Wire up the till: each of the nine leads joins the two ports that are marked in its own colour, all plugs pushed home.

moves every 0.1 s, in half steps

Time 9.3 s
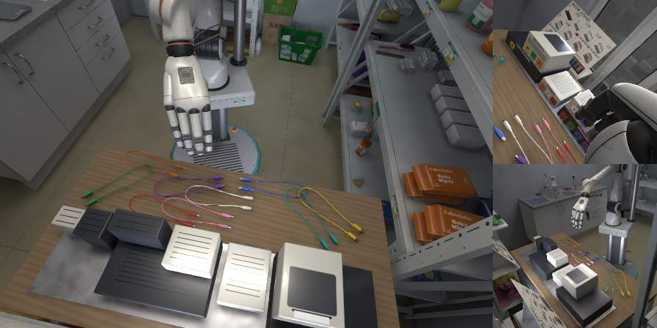C555 R473631369499600500524500403136t521485675i530648677m506649678r482650673l460647646e469546501

hold
Ri499500500m500498500
Ri497500500m500473498r500485502l500497502
Ri494500500m501437479r501441491l502469509
Ri493500499m502423446r502417458l509424494
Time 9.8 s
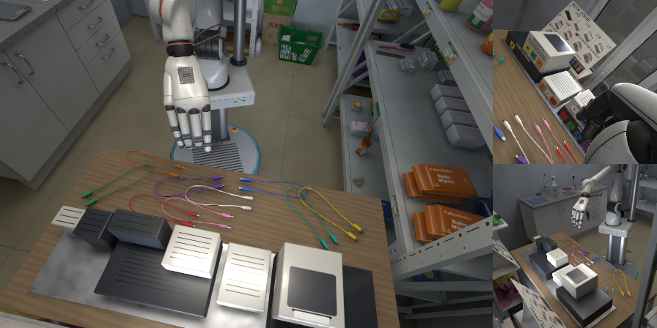C555 R473631369499600500524500403126t521485675i527648677m506616673r482625674l461637651e469546501

Rm503446439r503431425l510414454
Rm502478458r502469435l506447436
Rm501496484l501487452
R500500500m500499491r501500492l499502479
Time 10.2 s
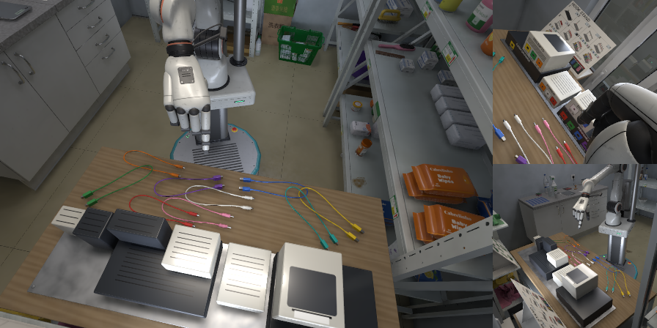C555 R473631369499600500524500403097t521484675i522643678m509562611r485557596l469555591e469546501

Ri500501500m500500493r501500497l501501492
R511506495499504498500t500506501i500496500
R532516486498508497500t500511501i500490500l501500498
R554528476498514494500t500513501i500488500
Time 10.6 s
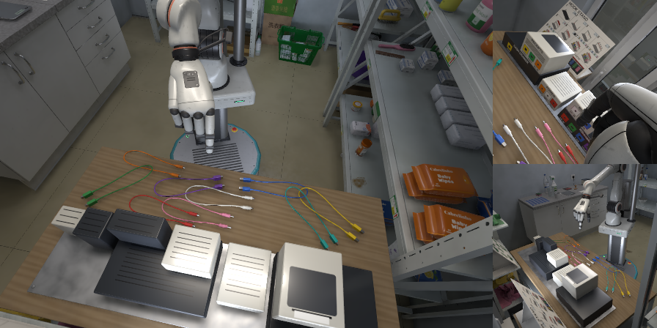C555 R478634367501600499520499402084t522493676i522635678m509562605r486557594l470555585e469546500

R567536467497520492500t500513500i500489499
R570540465494524492500t500512500i500488500
R567536467493526490500t500512500i500488500
R563532472493524490500t500513500i500487500
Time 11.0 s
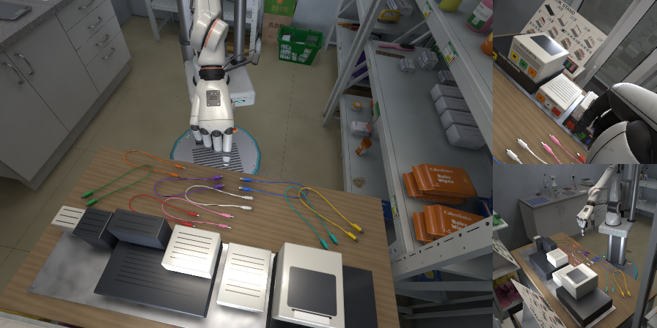C555 R493642359507600496502496400061t522509677i522620678m509562605r486557594l470555585e468545492

R555528475493522490500t500512500i500488500
R551528476493522490500t500511500i500488500
R549528477494522492500t500510500i500488500
R550526478494522492500t500510500i500488500
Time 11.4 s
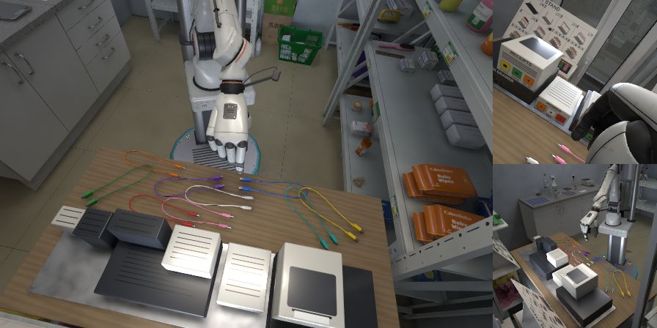C555 R505649354512599491486493401039t522523677i522604678m509562605r486557594l470555585e470545484

R551526476493524490500t500510500i500489500
R554528473494526487500t500510500i500489500
R559532473494528487500t500510500i500489500
R563534472494532487500t500511500i499495500
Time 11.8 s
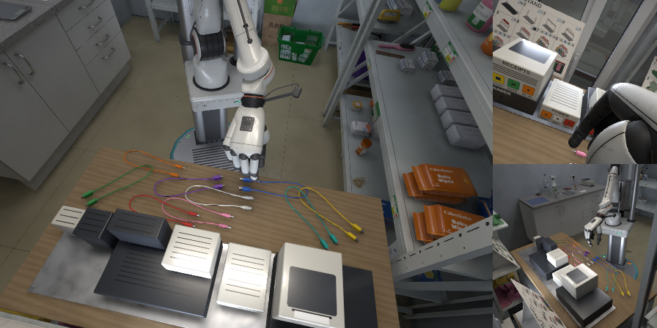C555 R518655348518597485466492406020t522535677i522590678m509562605r486557594l470555585e475547474

R567534470492532488500t500511500i500496500
R568536469491534487500t500505499i500493498l501500499
R569536470493534486500t501518494i503477493m500500496r500501497l501501497
R571538469493532486500t500502500i500501500m500500501r500501500l501500500
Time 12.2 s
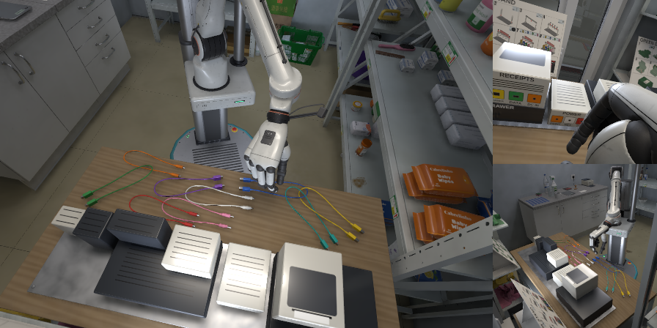C555 R533663340522594475443492418000t522551674i524575674m509562603r486557592l470556583e485551462

R573538468493532486500t501509498i501495498m500500499r500500499l500500499
R575540469493532486500t499492503i498513504m500500502r500500502l500500501
R577542468494532487500t499495502m500500501l500500501
R577544468494530487500t499494502
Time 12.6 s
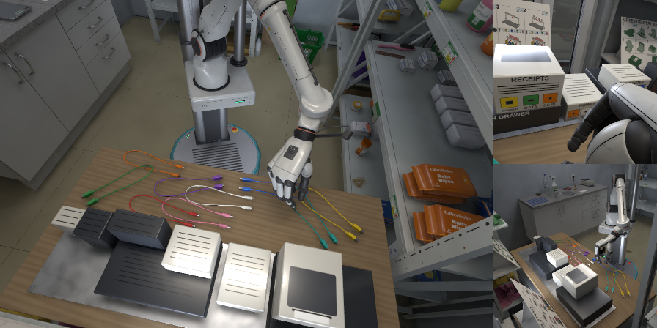C555 R550673332523591466424495435008t521545676i522586678m509562605r486557594l470556585e500561449

R580544465494530487500
R579544467495526489500
R579548467495524489500
R559546473494518492500
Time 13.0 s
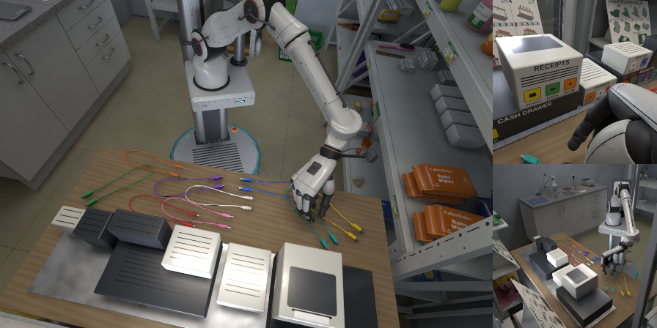C555 R568683324523588458413499451009t521545677i522587678m509562606r486557594l470555585e515578439

R535542484497508495500
R513524494498502497500
R502508499
hold
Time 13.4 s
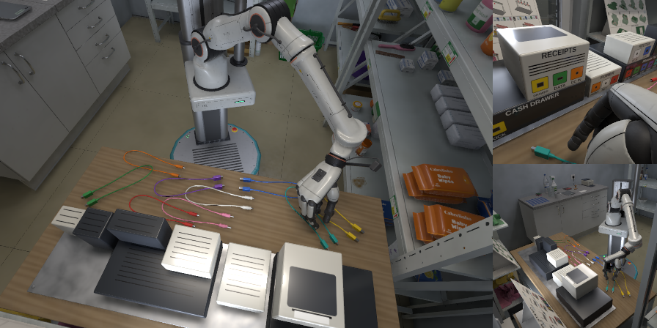C555 R571688322523587456411500454009t521545677i522587678m509562606r486557594l470555585e520586436

R497496502
hold
hold
hold
R497494502
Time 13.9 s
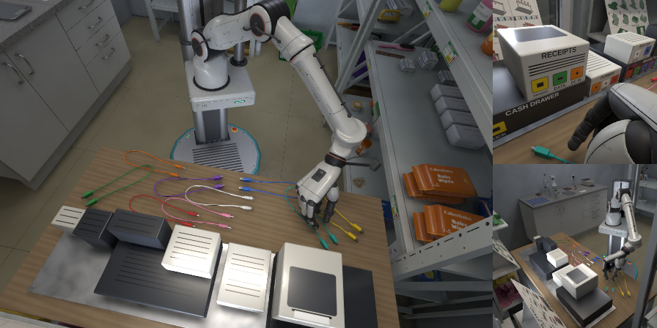C555 R571688323523587456412500453009t521545677i522587678m509562606r486557594l470555585e520585436

hold
hold
hold
R501502487
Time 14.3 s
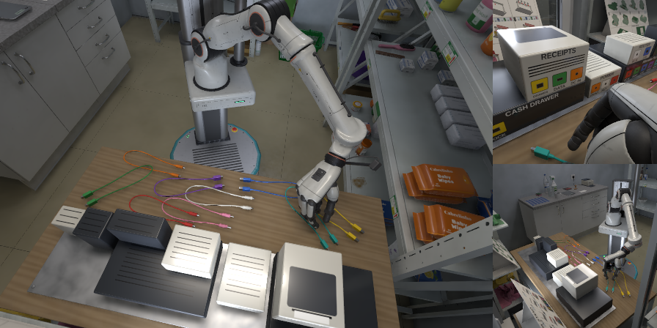C555 R571688322523587456412500453009t521545677i522587678m509562606r486557594l470555585e520585436

R506504472
R509508460
R512510456
R510518457
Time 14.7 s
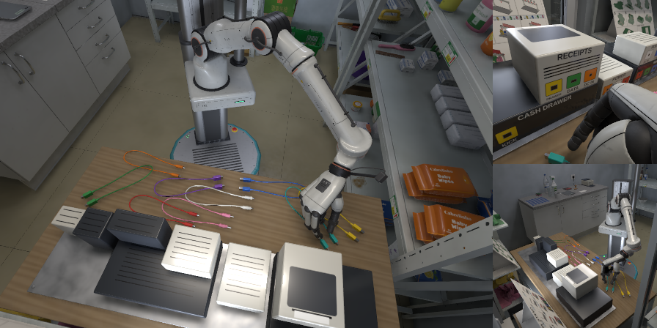C555 R573690313523587457411500454009t521545677i522587678m509562606r486557594l470555585e522593431

R508526466
R504530481
R501528494
R498518501
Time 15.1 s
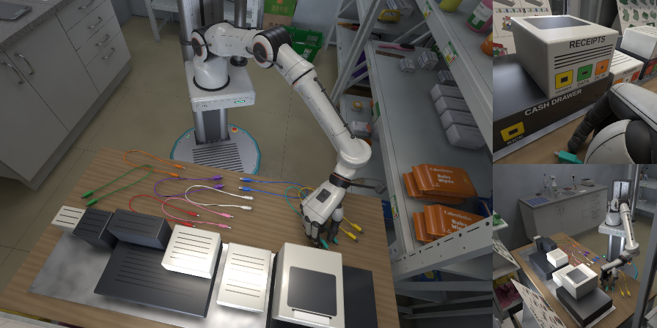C555 R574697310523587457411500453009t521545677i522587678m509562606r486557594l470555585e524601428

R498508504
R498504501
R498502501
hold
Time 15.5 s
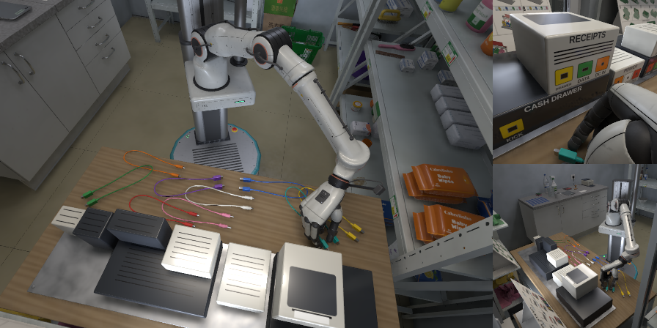C555 R574698310523587456411500453009t521545677i522587678m509562606r486557594l470555585e524602428

hold
hold
hold
R498498501
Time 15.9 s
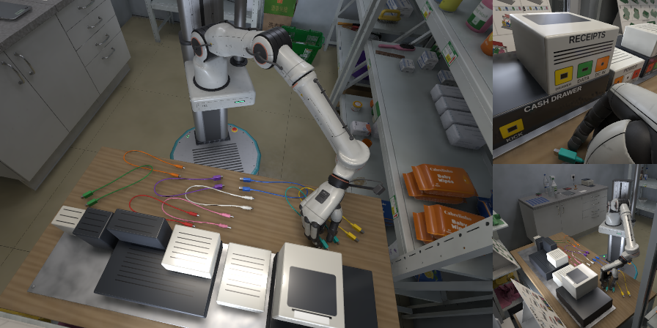C555 R574698310523587456412500453009t521545677i522587678m509562606r486557594l470555585e524602428

R498500501
hold
R497502502
hold
hold
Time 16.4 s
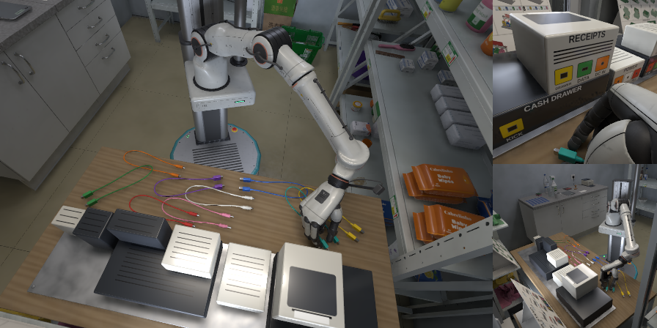C555 R574698310523587456412500453009t522545677i522587678m509562606r486557594l470555585e524602428

R498498501
R498496501
hold
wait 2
R498496501
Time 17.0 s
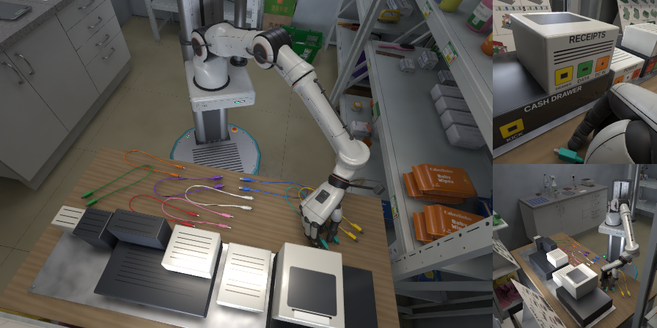C555 R574698310523587456412500453009t521545677i522587678m509562606r486557594l470555585e524602428

hold
hold
hold
hold
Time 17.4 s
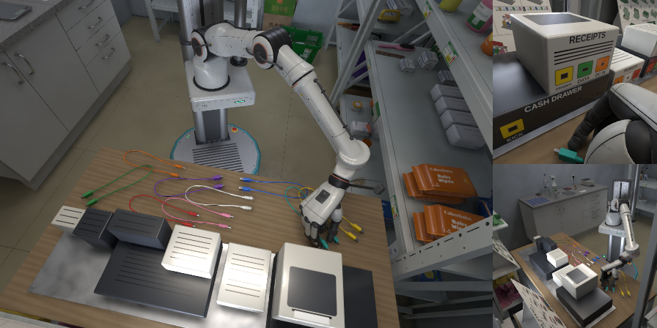C555 R574698310523587456412500453009t521545677i522587678m509562606r486557594l470555585e524602428

hold
Rt500505500i500495500
hold
Rt500505500i501494500
Rt500504500i501494500
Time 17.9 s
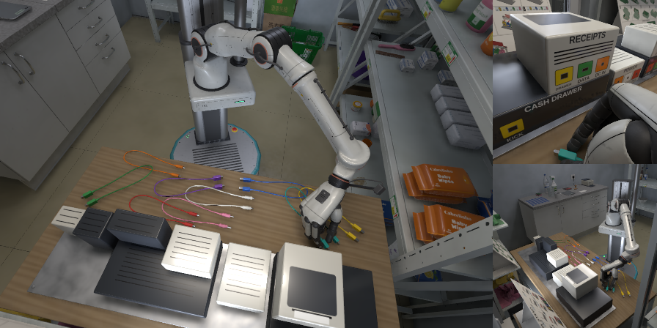C555 R574698310523587456412500453002t522549677i522583678m509562606r486557594l470555585e524602428

Rt500504500i501494500
Rt500502499i500497499
Rt500507498i501492497m500500497r499500497l500500498
Rt501513496i502487495m500499495r499500496l501500496
